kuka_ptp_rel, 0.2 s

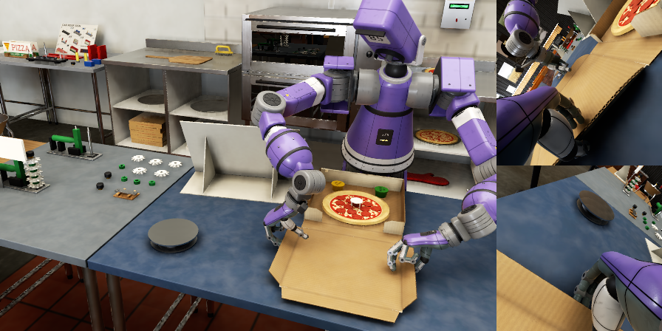R joints 110 44 -113 84 73 -86 144, 517 -309 837, 0 18 -98, -15 -97 -18, 51, tips -18 -22 110, 21 44 118, 5 45 116, -10 41 65. L joints 72 24 -50 67 95 -63 -90, 568 36 839, 26 -26 -93, 21 95 -21, 29, tips 15 -33 124, 23 -77 125, 6 -77 125, -10 -40 63. Torso joints 444. Base. Camera 1591 -199 1570, -90 -17 -41, -20 98 1

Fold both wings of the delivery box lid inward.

R: GRIP(51.2)
L: PTP_REL {A1 -0.01, A2 0.70, A3 1.07, A4 -0.69, A5 1.35, A6 -1.21, A7 -1.34}
L: GRIP(29.5)
L: SET_thumb({thumb_x 0.5, thumb_y 7.5, thumb_z 0.1})
L: SET_index({index_x 0.1, index_y 5.2, index_z -0.6})
L: SET_middle({middle_x 0.1, middle_y 4.3, middle_z 1.0})
L: SET_ring({ring_x 0.0, ring_y -0.2, ring_z 3.1})
